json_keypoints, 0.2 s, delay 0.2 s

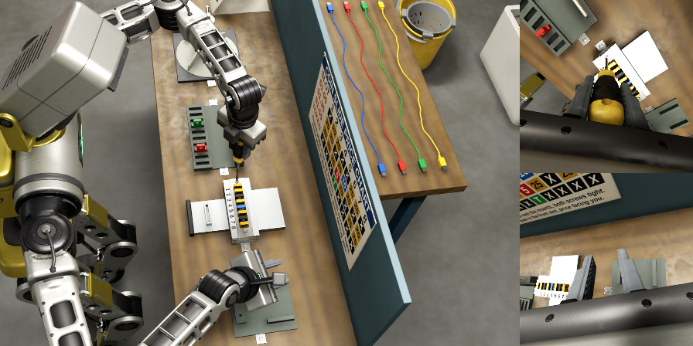R 484 -277 1018, 68 33 -65, 21 -94 -26, 30. L 453 49 1016, 0 0 -100, 62 -79 0, 33. Base. Camera 269 -711 2166, 16 51 -85, 98 -18 8
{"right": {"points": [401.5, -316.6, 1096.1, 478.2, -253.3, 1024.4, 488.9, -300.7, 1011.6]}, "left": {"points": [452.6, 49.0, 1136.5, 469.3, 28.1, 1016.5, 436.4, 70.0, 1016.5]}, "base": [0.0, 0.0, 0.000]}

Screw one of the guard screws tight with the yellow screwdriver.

{"right": {"points": [401.6, -316.5, 1096.2, 478.3, -253.2, 1024.5, 489.0, -300.6, 1011.6]}, "left": {"points": [453.3, 47.0, 1133.4, 452.1, 37.7, 1013.4, 455.2, 57.5, 1013.5]}, "base": [-0.1, 0.0, 0.000]}
